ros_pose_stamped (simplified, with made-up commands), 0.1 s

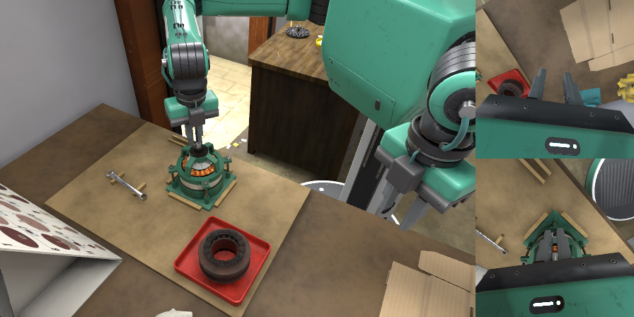R 554 -82 917, 0 0 -100, -100 7 0, 9. L 406 352 1061, -1 0 -100, 0 100 0, 30. Base. Camera 754 501 1446, -35 -63 -69, -89 46 2
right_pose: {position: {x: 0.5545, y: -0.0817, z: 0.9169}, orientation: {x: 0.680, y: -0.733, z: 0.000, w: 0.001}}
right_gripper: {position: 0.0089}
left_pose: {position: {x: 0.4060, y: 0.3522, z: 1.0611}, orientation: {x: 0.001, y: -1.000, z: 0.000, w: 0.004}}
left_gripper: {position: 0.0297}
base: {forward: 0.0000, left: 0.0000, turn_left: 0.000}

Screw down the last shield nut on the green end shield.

right_pose: {position: {x: 0.5540, y: -0.0826, z: 0.9171}, orientation: {x: 0.479, y: -0.878, z: 0.000, w: 0.002}}
right_gripper: {position: 0.0063}
left_pose: {position: {x: 0.4059, y: 0.3520, z: 1.0613}, orientation: {x: 0.001, y: -1.000, z: 0.000, w: 0.004}}
base: {forward: 0.0001, left: 0.0000, turn_left: 0.000}
